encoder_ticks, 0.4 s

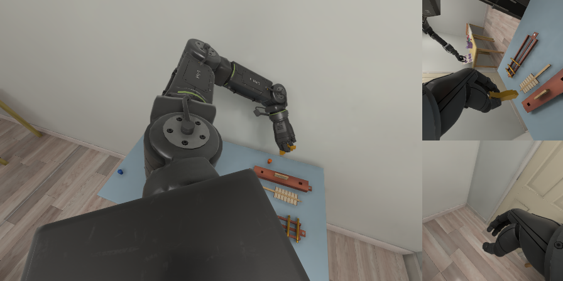R joints 15 104 -64 124 4 -22 118, 363 -419 251, 9 24 -97, 94 -35 0, 22, tips 13 22 104, 20 57 106, 5 57 105, -8 33 56, -18 33 50. L joints 75 76 -105 86 -35 55 29, 459 361 252, 52 -23 -82, 46 89 4, 8, tips 13 -29 105, 20 -48 106, 5 -49 105, -9 -36 47, -18 -35 43. Torso joints 925. Base. Head 73 52. Camera 75 71 788, 17 59 -79, 96 -29 0
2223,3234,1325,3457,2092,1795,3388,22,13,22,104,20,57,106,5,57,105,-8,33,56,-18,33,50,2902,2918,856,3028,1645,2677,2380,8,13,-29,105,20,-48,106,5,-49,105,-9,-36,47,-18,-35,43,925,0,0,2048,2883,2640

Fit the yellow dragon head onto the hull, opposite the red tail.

2223,3234,1324,3458,2092,1795,3389,22,13,22,104,20,57,106,5,56,105,-8,33,56,-18,33,50,2902,2919,856,3028,1645,2677,2379,0,14,-42,100,19,-40,103,5,-44,103,-9,-36,47,-18,-35,44,925,-17,14,2191,2883,2640
